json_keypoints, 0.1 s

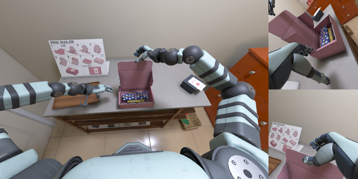R 577 -47 1139, 13 74 -65, 98 -1 19, 37, tips 13 15 105, 18 64 105, 4 64 105, -11 64 102. L 473 163 931, 8 -16 -98, -47 87 -18, 81, tips 12 11 103, 18 -89 104, 3 -89 105, -10 -90 102. Base. Head -4 56. Camera 126 -4 1496, 56 -4 -83, -7 -100 0
{"right": {"points": [561.0, -136.5, 1217.5, 549.4, -47.0, 1133.4, 604.8, -47.4, 1144.4], "thumb": [12.6, 14.7, 104.7], "index": [17.5, 64.0, 105.4], "middle": [3.5, 63.6, 105.2], "ring": [-10.5, 64.3, 102.1]}, "left": {"points": [463.4, 181.3, 1049.1, 449.6, 206.1, 922.1, 496.6, 118.9, 939.8], "thumb": [12.5, 10.6, 103.1], "index": [17.6, -89.3, 104.2], "middle": [3.5, -89.4, 105.4], "ring": [-10.3, -89.9, 102.1]}, "base": [0.0, 0.0, 0.000], "head": [-0.070, 0.976]}

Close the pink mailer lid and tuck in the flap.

{"right": {"points": [561.9, -137.0, 1216.1, 550.4, -46.9, 1132.7, 605.4, -47.4, 1143.5], "thumb": [12.8, 14.6, 104.7], "index": [17.5, 64.2, 105.4], "middle": [3.5, 63.8, 105.2], "ring": [-10.6, 64.1, 102.1]}, "left": {"points": [510.3, 208.9, 1045.6, 489.8, 238.9, 920.7, 528.8, 147.2, 932.7], "thumb": [12.5, 10.8, 103.6], "index": [17.5, -89.0, 104.4], "middle": [3.5, -89.6, 105.4], "ring": [-10.3, -90.1, 102.0]}, "base": [0.0, -0.1, 0.000]}
